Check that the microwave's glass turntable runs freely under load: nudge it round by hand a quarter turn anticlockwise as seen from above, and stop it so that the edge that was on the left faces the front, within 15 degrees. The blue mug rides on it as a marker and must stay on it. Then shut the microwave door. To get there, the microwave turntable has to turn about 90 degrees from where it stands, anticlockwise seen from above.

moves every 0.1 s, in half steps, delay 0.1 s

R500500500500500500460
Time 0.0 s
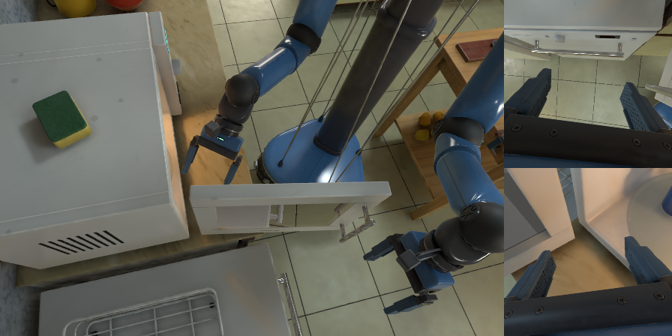C565 R482676321464562430408488537094e547657426 L574660262464589473487524596094e627644342

R497500500501500502460
R494502500504498502460
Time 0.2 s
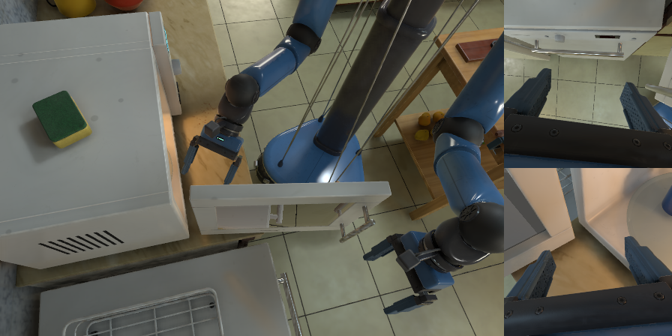C565 R482676321464562431408488537094e546657426 L574660262464589473487524596094e627644342

R489504496508496506500
R479508494512494508500
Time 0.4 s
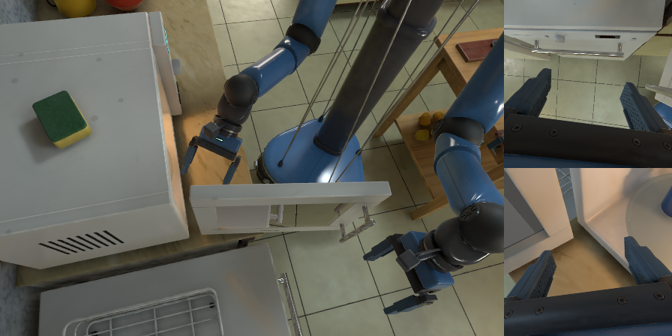C565 R481676320464563432408486536086e546657425 L574660262464589473487524596094e627644342

R471510491518492511460
R461512489523490517460
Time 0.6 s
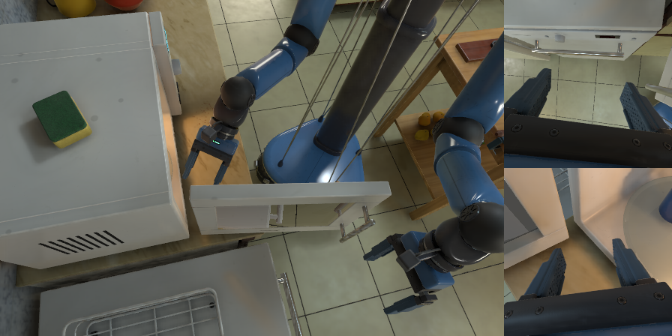C565 R477677319463566435407479531050e543656422 L574660262464589473487524596094e627644342

R453514488523488520460
R450514488524486522465
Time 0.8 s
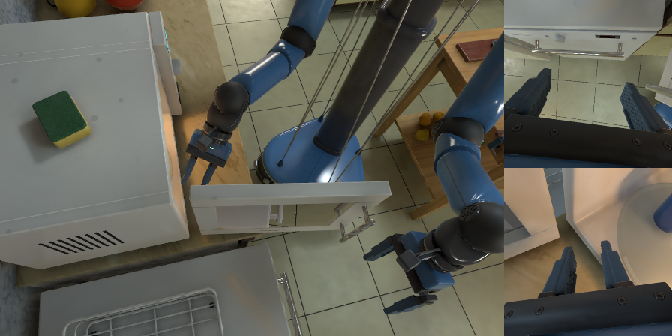C565 R472679318460569439408469525021e540654418 L574660262464589473487524596094e627644342

R450514488524486524500
R450512488519486526500
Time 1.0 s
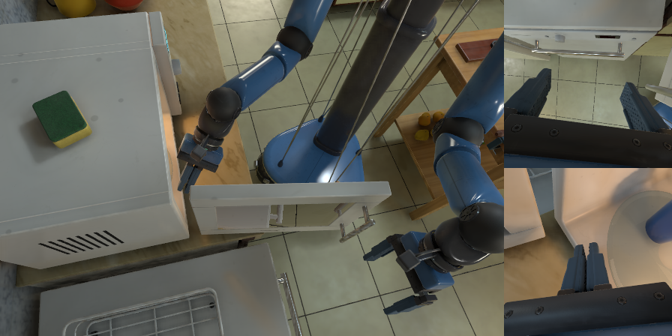C565 R466681316457571444410459516000e537652414 L574660262464589473487524596094e627644342

R449510486518486527500
R447508488517486525500
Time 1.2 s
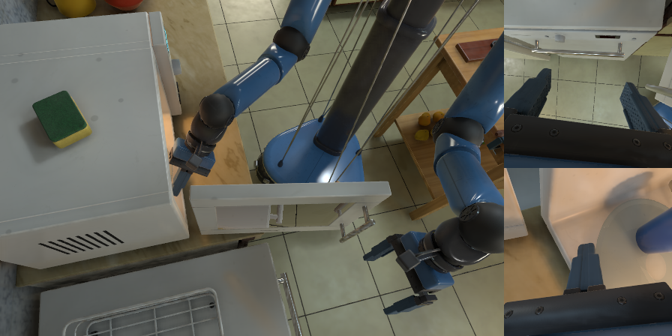C565 R460682314453570446414449508000e534650411 L574660262464589473487524596094e627644342

R451504489514488522500
R457500490511492519500
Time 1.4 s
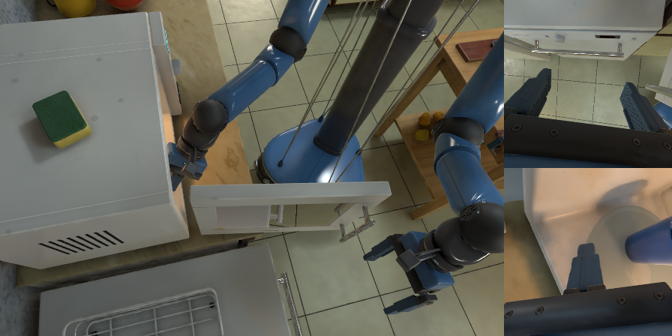C565 R455683313450569448419441501000e532648408 L574660262464589473487524596094e627644342

R467498492507494515500
R478498495505496509500
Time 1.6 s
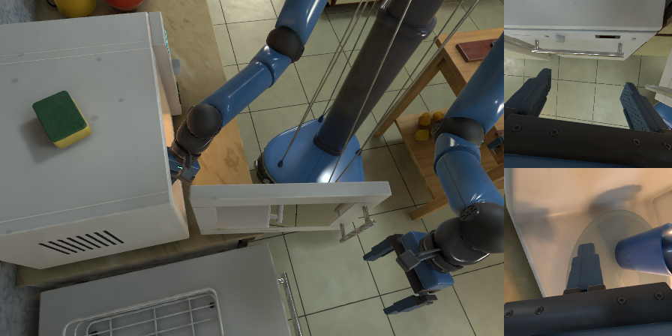C565 R451683312447568448422437497000e531647407 L574660262464589473487524596094e627644342

R489496499502498506500 L501498502
hold
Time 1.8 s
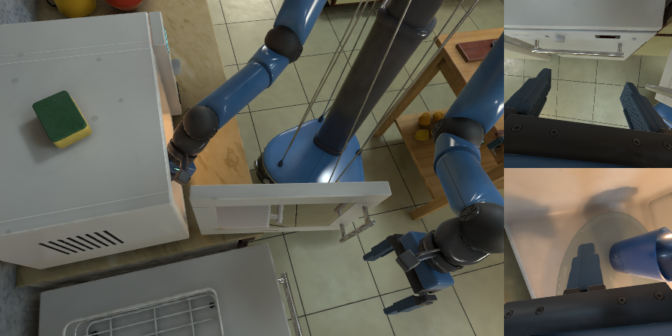C565 R449683312446567449424435495000e529645405 L574660262464589473487524596094e627644342

hold
hold
R500502500
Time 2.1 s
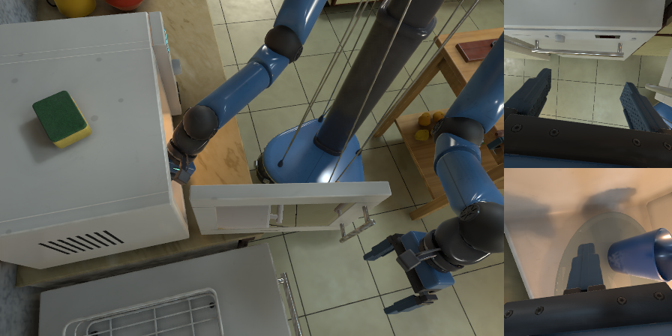C565 R449683312446567449424435495000e529645406 L574660262464589473487524596094e627644342

R497508500
R494514500
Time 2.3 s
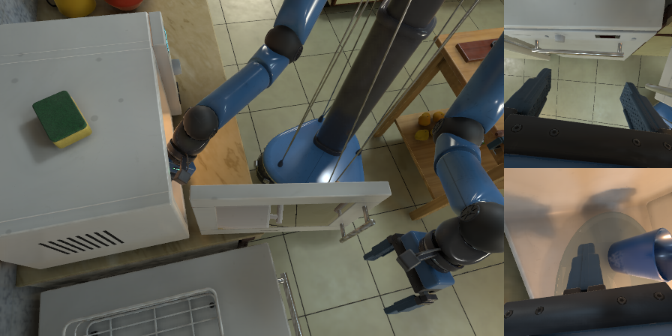C565 R449683312446567449424435495000e529645405 L574660262464589473487524596094e627644342

R493518498
R493520498
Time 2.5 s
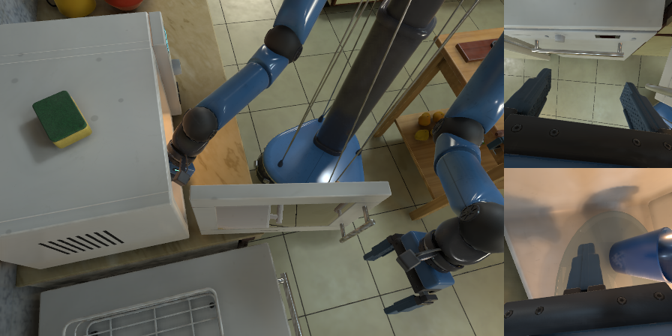C565 R448685312446567449424435495000e529645405 L574660262464589473487524596094e627644342

R494518500
R498512501
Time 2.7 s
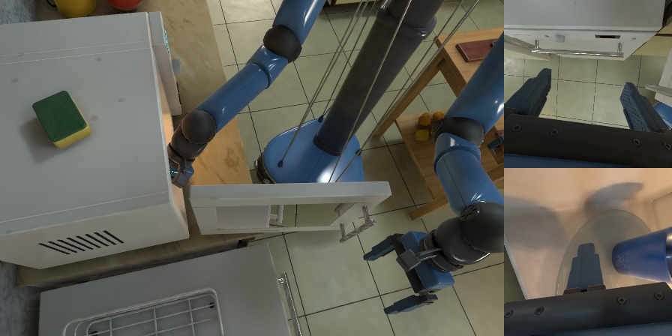C565 R447687311446567449424435495000e528644405 L574660262464589473487524596094e627644342

R504510507503502500500
R507508515
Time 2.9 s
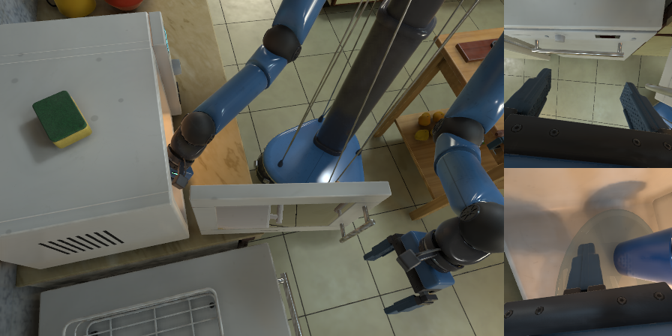C565 R447688311445566449425434496000e528645405 L574660262464589473487524596094e627644342

R512508526
R514508535504502499500
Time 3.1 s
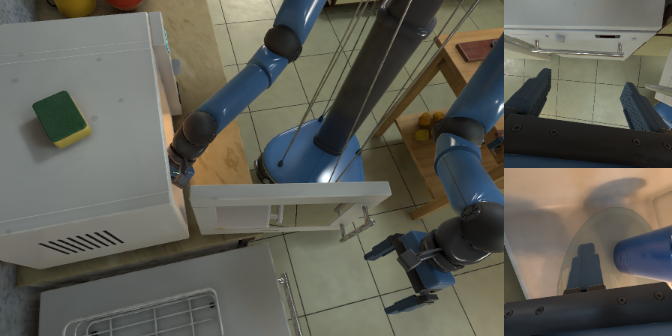C565 R448688313445566449425434496000e530646407 L574660262464589473487524596094e627644342

R516508547507502499500
R513510555507502499500
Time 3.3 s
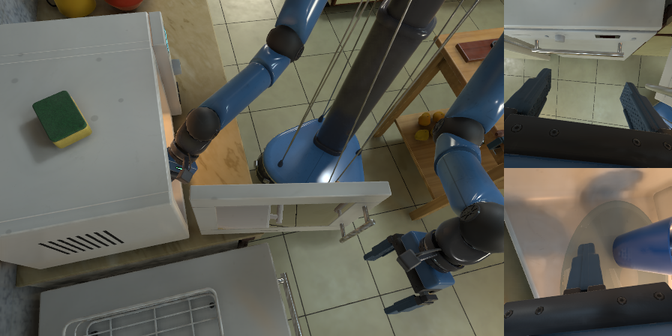C565 R450688316445567450425434495000e531648408 L574660262464589473487524596094e627644342

R507510563507504499500
R501510568507504499500
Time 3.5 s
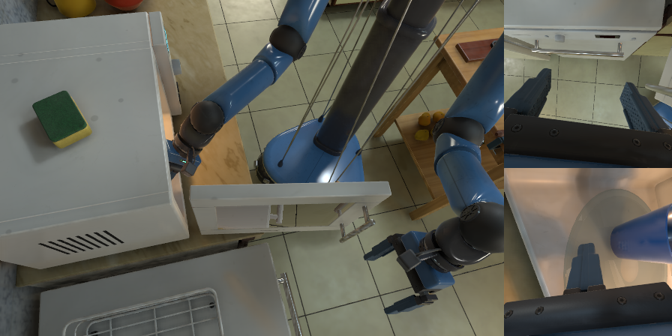C565 R452688323444568452425434494000e535651415 L574660262464589473487524596094e627644342

R492510570507504499500
R485510571507504499500
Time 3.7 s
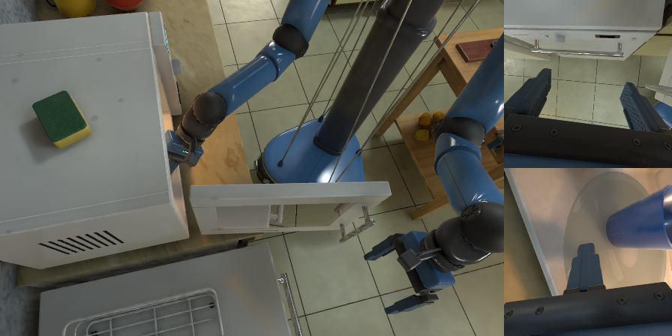C565 R452688331444569454425434494000e537653419 L574660262464589473487524596094e627644342

R477510568507506502500
R470510563507506502500
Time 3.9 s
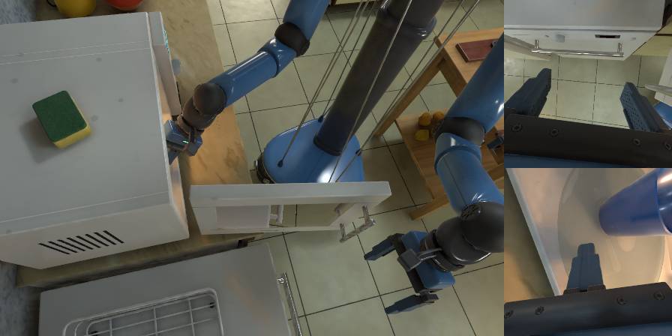C565 R450688338443570457425434493000e538655422 L574660262464589473487524596094e627644342

R463510555507504502500
R462510548506504500500
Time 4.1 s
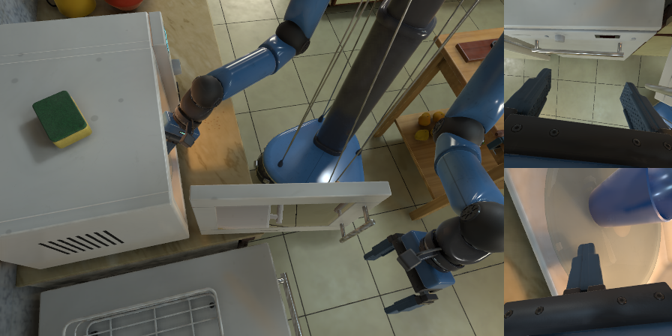C565 R446688345441570459426433493000e537655424 L574660262464589473487524596094e627644342

R465508538506504500500
R468508530506502500500
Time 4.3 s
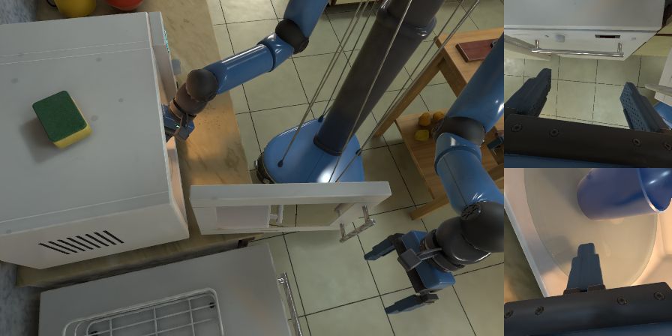C565 R442688349440570461426433493000e536655425 L574660262464589473487524596094e627644342

R477508520504502499500
R485508513
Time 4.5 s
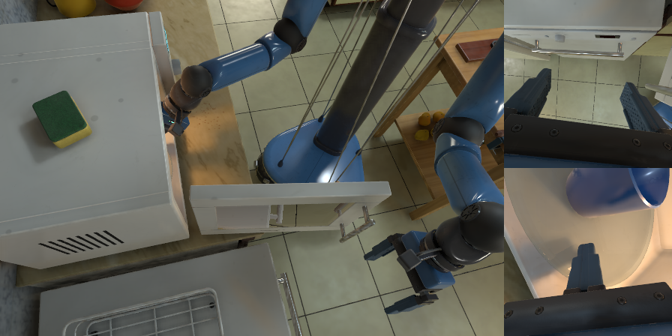C565 R439688352439570463427432493000e535655425 L574660262464589473487524596094e627644342

hold
R498508504
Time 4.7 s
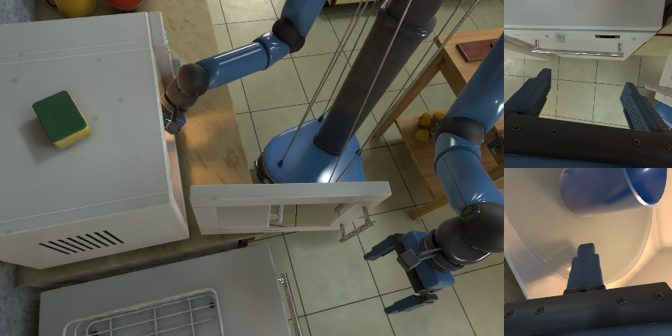C565 R437688353439570463427432493000e535654425 L574660262464589473487524596094e627644342

hold
hold
R500498503 L496488498500500503460
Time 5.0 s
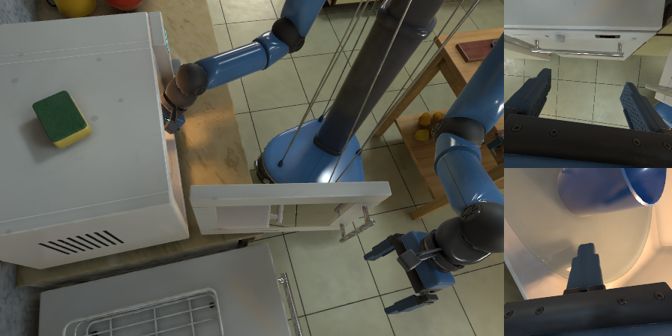C565 R437688353439570463427432493000e535654425 L574660262464589473487524596094e627644342

R503486503 L492474497501498507460
R514476507 L483452502505496515460
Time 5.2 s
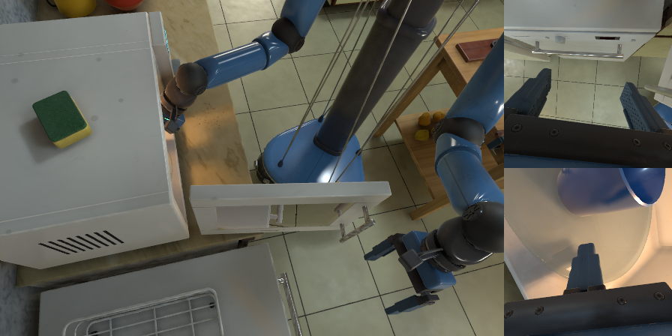C565 R437687353439571464426433492000e535654425 L573657261462588473486524596094e627643341

R530472511500500497500 L474434512507496520500
R557482517502500493500 L460430537510498523500
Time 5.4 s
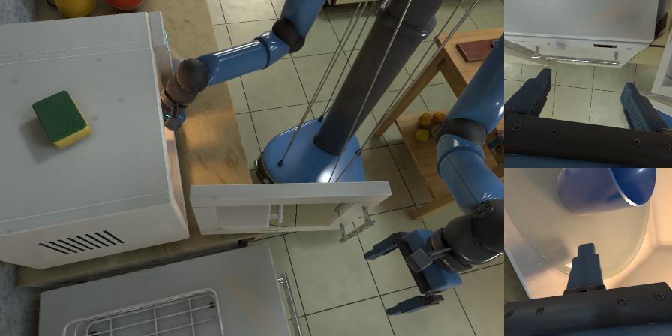C565 R440684354440571464426434492000e537655426 L570650262455586474482520596083e626642339

R578492523503498492500 L451434563511498525460
R590492531504498489500 L453446580512498524460
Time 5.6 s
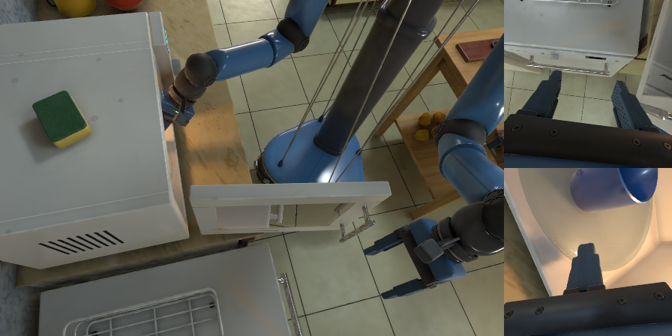C565 R449683357442574464424436491000e541657429 L565642269448582477480514597054e625642340

R592484537502498487540 L458460589513502521460
R592482542502498487540 L468478586510504518460
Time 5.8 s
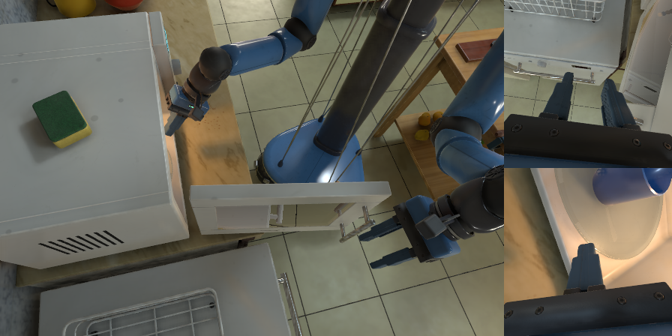C565 R459681361446576464421440490000e547659434 L560638279441578481479508597025e625644343

R588484551503498485540 L479494574509504513500
R582486561501498483540 L490502562508504509500
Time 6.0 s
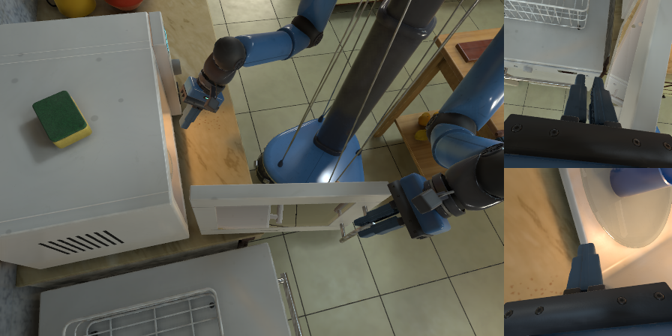C565 R469679366451580465418444489007e553660439 L557637287437576484480504598000e626646347

R571486573501496480540 L493504553507504508500
R559490584499496477540 L496504551505504506500
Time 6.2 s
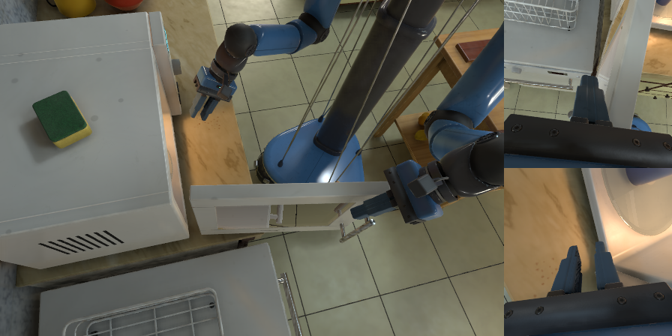C565 R478678374457583464414450488036e558660444 L557637293434574486481501598000e627648350

R546494593498496476540 L495504552504506505500
R530496599496496477540 L493504559504506505500
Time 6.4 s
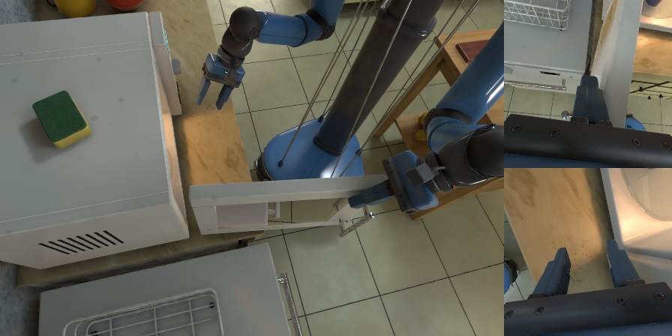C565 R483677385465586463410458487065e563660448 L556638299433573489483499599000e628650353

R514498596495496478529 L489504567504506505500
R503500587494496484500 L481504579503508503500
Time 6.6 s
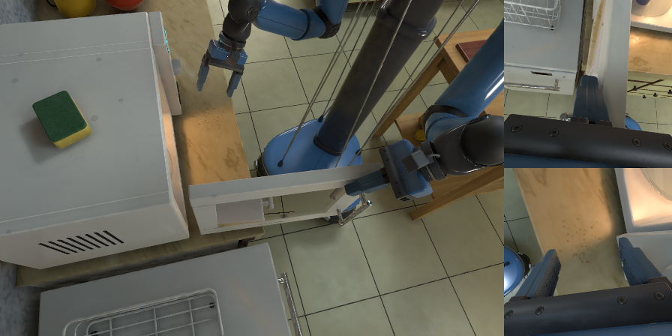C565 R485677395473588460407465486093e566660448 L555638306431572491485498599000e629652358

R496500572495498488500 L474504589501510502500
R495502552495498491500 L462506594502510499500
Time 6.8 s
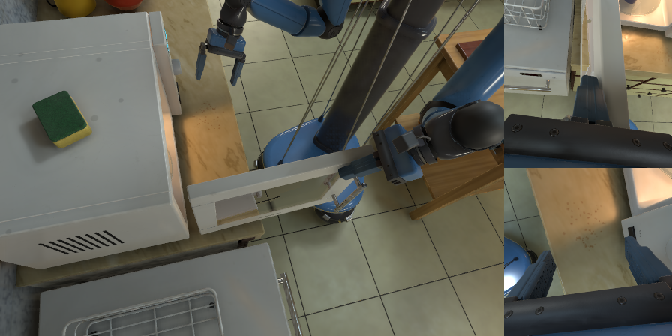C565 R485676403477588458406469486094e567660447 L552638316430572494489497599000e629654362

R496502532 L452506594500512497500
L442508592496512495500
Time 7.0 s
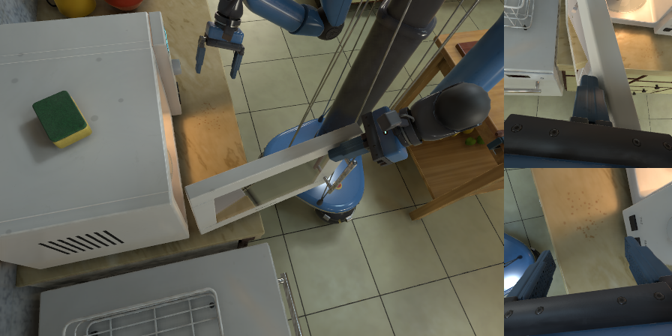C565 R484677407479587456406470486094e567660447 L547639327431572497493497600000e628654366

L436508585495510494500
L429506577493510495500
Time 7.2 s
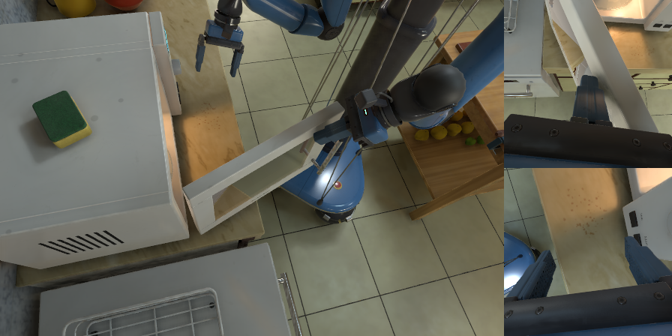C565 R484677408479588457406470486094e567660447 L539640337433574498497500600000e624654370

L422504572493508498500
L418502568493508498500
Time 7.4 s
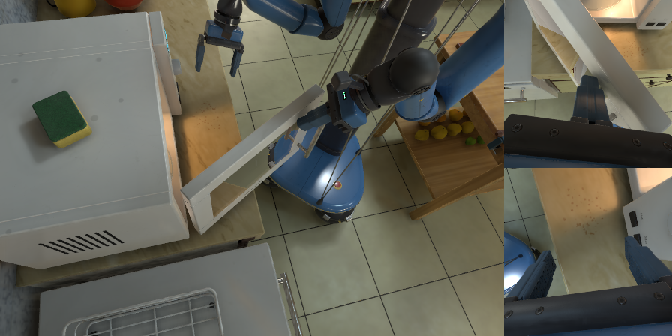C565 R484677407479588457406470486094e567660447 L531641345434575498500503600000e620653372

L413502562492508497500
L408500553492508497500
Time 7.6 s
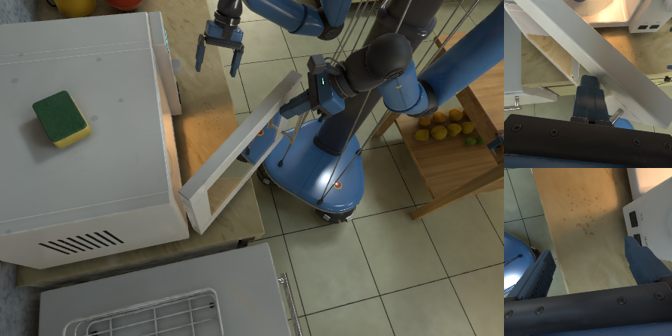C565 R484677407479588457406470486094e567660447 L521641352435576497503506600000e614651374

R498500501499500498500 L406498547492506499500
L402498539493506501500
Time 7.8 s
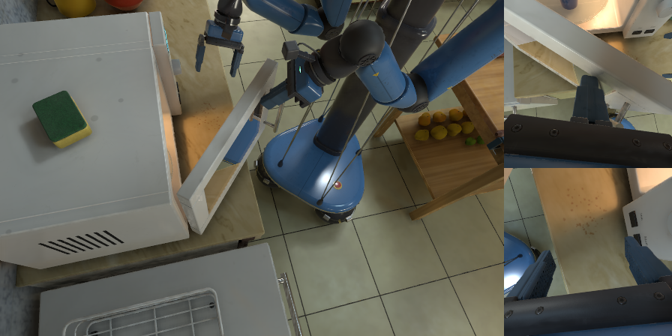C565 R484677408479588456405471486094e567660447 L510641357435576497506509599000e607648376

L400498531494506502500
L404498520494504502500
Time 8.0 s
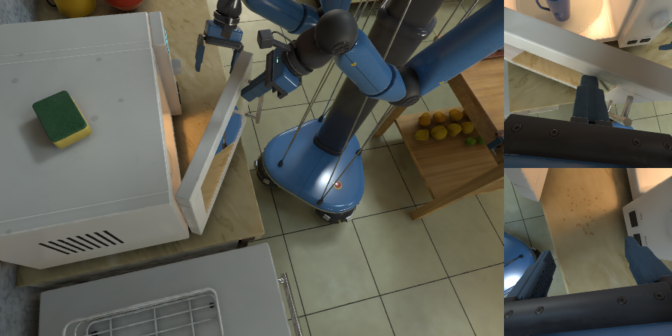C565 R484677408479588456405471486094e567660447 L499641361435576496508512599000e600644377

L410498512494502502500
L419498507
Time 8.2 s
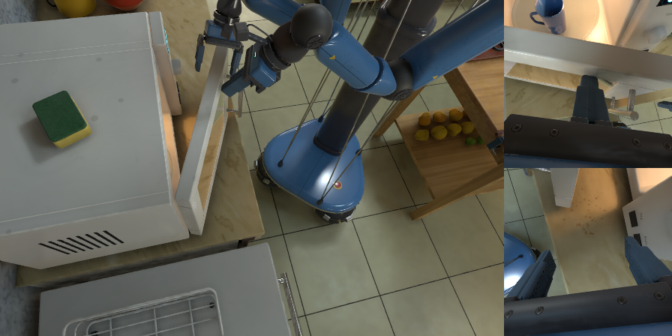C565 R484677408479588456405471486094e567660447 L489641363435576495509514599000e594639378

L426498500497500503500
L436498497497500503500
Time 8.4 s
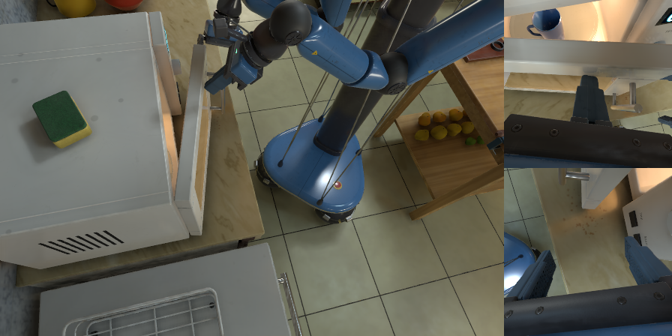C565 R484677408479588456405471486094e567660447 L480641363435575495509515598000e588634378

L448498495497500503500
L459498493
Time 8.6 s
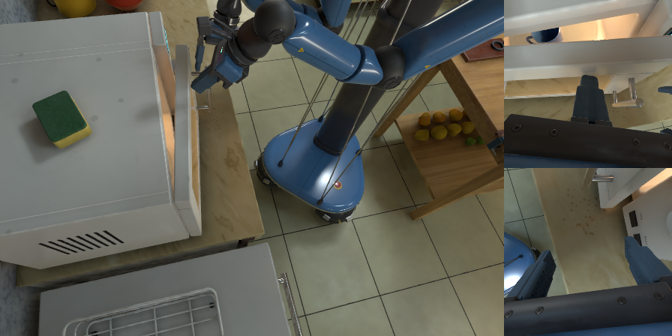C565 R484677408479588456405471486094e567660447 L474641363434575494509516598000e585631378

L469498492500500503500
L476498494
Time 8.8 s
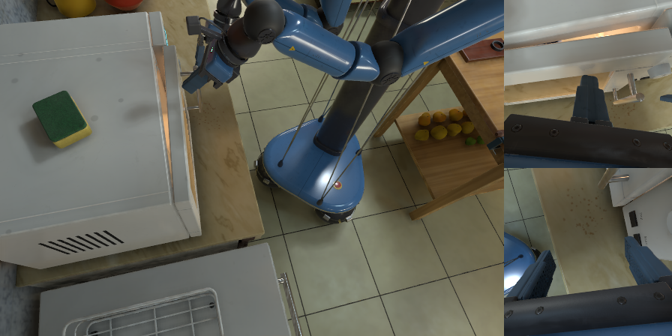C565 R484677408479588456405471486094e567660447 L470641363434575494509516598000e582628378

L483498496498500501500
L489498496
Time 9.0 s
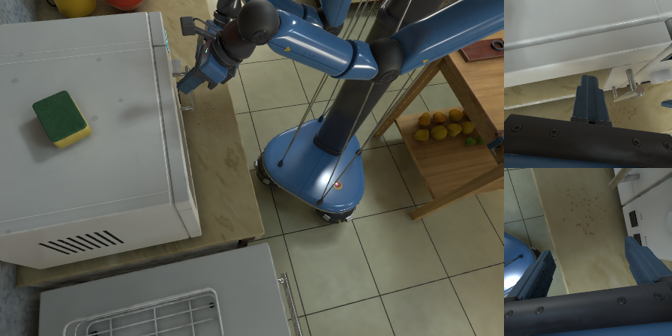C565 R484677408479588456405471486094e567660447 L468641362433574493509517598000e581626378

L493500498
hold
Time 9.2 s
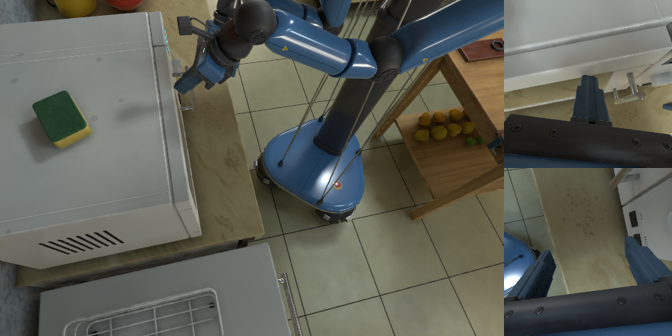C565 R484677408479588456405471486094e567660447 L468641362433574493509517598000e581626378

hold
R500500500
